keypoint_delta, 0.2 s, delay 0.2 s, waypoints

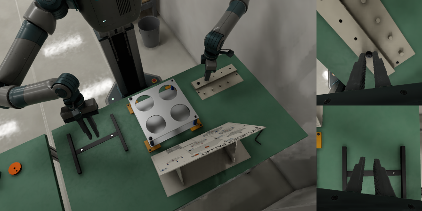R -335 833 332, 10 94 -33, -96 0 -30, 20. L 191 964 702, 0 100 0, -7 0 -100, 16. Base. Camera 1013, -7 87 48, 100 7 0

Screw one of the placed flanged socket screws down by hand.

R499500500502500502503500501 L500514500500500500500500500 B500499500
